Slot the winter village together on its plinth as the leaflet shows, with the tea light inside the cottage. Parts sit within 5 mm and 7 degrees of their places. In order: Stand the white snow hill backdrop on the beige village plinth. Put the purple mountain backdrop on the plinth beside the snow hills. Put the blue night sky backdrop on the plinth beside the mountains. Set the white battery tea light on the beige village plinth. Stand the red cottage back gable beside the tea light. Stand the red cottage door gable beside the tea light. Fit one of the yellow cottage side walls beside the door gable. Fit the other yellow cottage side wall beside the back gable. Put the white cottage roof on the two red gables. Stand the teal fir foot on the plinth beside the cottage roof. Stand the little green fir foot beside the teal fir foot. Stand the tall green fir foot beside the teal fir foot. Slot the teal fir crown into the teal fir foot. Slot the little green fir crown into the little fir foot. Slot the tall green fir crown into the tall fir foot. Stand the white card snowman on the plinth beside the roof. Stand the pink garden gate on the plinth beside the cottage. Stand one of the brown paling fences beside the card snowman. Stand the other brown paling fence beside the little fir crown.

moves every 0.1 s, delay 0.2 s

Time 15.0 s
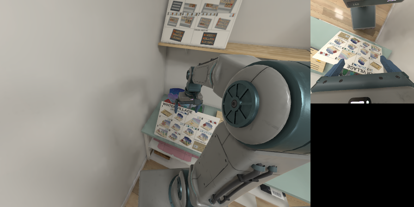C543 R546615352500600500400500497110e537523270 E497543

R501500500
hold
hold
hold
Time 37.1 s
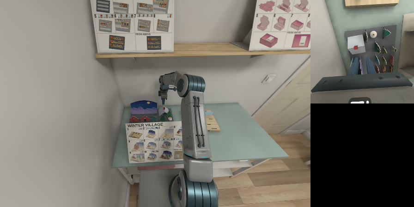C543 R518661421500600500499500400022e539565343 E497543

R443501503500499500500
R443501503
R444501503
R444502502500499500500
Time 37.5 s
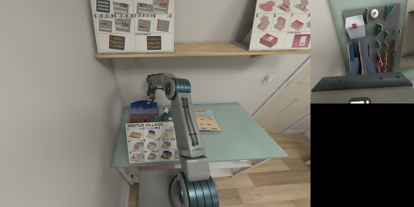C543 R492661423501600500501500400022e523572346 E497543

R447507502
R454513502500499501500
R472518502
R490519501
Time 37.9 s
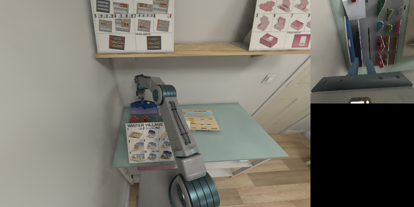C543 R470664424501600499502499400022e510583349 E497543

R499513500
hold
hold
R501500500
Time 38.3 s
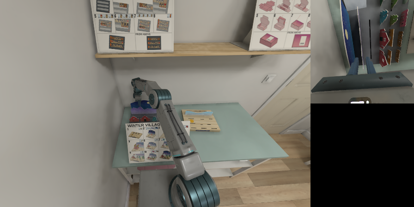C543 R467669424500600499502499400022e507587349 E497543

hold
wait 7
R500509500
R500518500
R499525500
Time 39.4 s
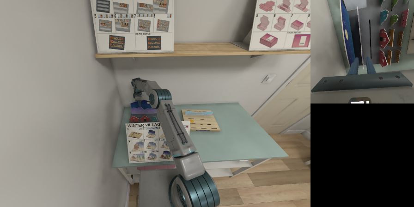C543 R467669424500600500502500400022e508588350 E497543

R499525500
R500521500
R501515500
R500508500
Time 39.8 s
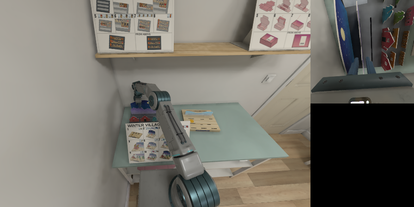C543 R467679424500600499502499400022e507593351 E497543

R500503500
hold
hold
R500499500500500500478
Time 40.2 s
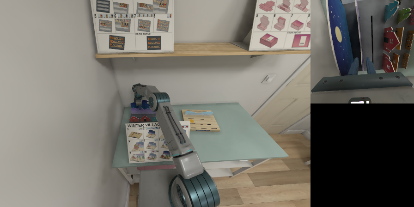C543 R467682424500600499502499400022e507594351 E497543

hold
hold
hold
hold
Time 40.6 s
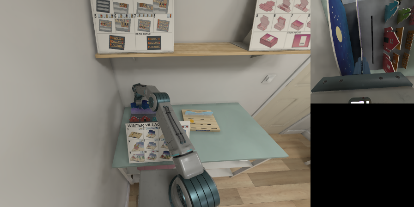C543 R467682424500600499502499400002e507594351 E497543

hold
R500489499
R501477499
R503461500
R507452500
R518451500
R531458499
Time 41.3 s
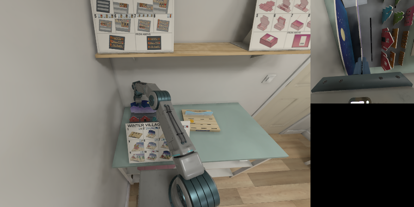C543 R468671424500600500502500400002e508586349 E497543

R545472500500501500500
R552485500
R556493500
R556495500500501499500
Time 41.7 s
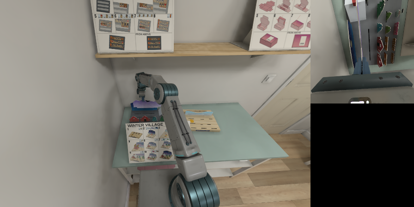C543 R482656424500600500501500400002e519573346 E497543

R557495500
R557496500
R557497500500501500500
R557499500
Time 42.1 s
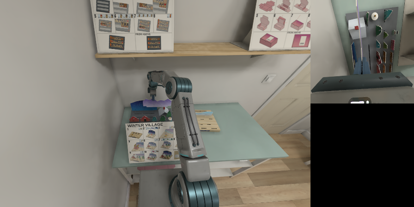C543 R505654424500600500500500400002e532566344 E497543

R557500500499501500500
R557501500
R556503500500501499500
R556505500
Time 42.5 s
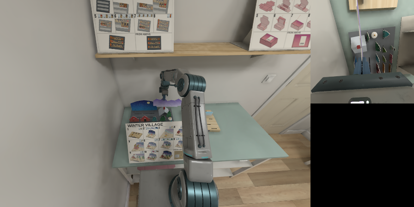C543 R528654423500600500499500400002e544564342 E497543

R556506500500501500500
R557508500500501500500
R556509500500501500500
R555510500500501500500
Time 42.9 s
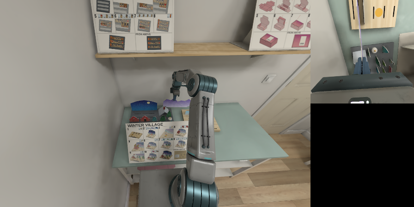C543 R551656423500600500498500400002e555565341 E497543

R555511500500501500500
R556512500501501499500
R556512500501501499500
R554512500
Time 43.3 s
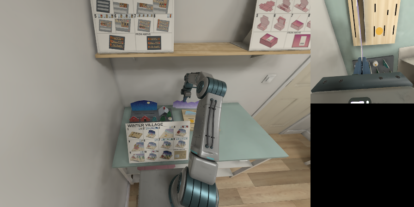C543 R574660423500600500497500400002e565570341 E497543

R550517500500501500500
R543521500
R527523500
R511520500
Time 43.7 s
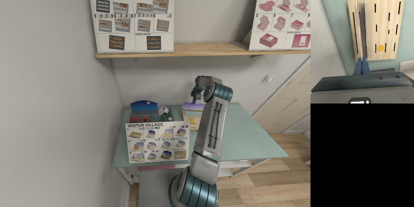C543 R595667422500600500495500400002e575579342 E497543

R501513500
hold
hold
hold
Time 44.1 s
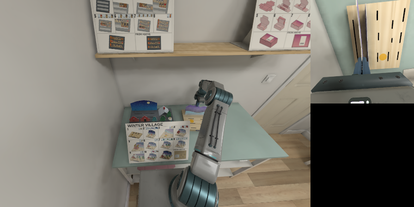C543 R600674422501600500495500400002e577583343 E497543

hold
R500501501500501501500
R500502502499501502500
hold
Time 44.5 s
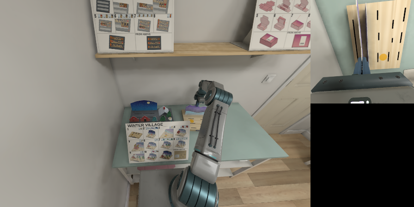C543 R600674422500600500495500400002e577583343 E497543

hold
hold
R501502499
R501506499
